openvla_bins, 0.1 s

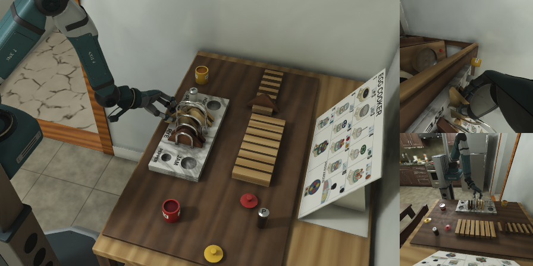R -90 -59 1410, 76 60 25, 31 -67 67, 17, tips 14 31 125, 21 63 126, 4 64 126. Base. Camera 1066, 0 -68 -73

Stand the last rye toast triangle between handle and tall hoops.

125 126 127 129 128 128 55 128 128 128 128 128 128 128 127 128 128 128 128
